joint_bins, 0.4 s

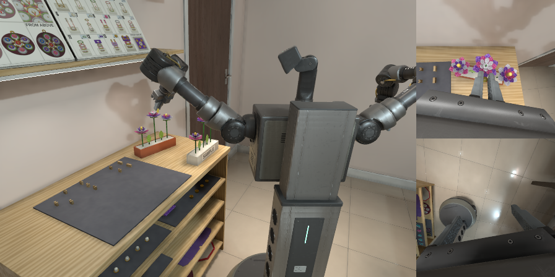R joints -5 128 3 117 -68 32 126, 361 -520 184, 0 0 -100, 0 -100 0, 110. L joints 1 128 2 112 -66 1 -12, 441 628 261, 40 42 -81, 73 -68 1, 11. Torso joints 600. Base. Camera -932 370 654, 92 -1 -38, -1 -100 1

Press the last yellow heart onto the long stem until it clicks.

129 128 127 128 128 128 128 255 112 126 129 102 137 129 111 0 128 128 128 128
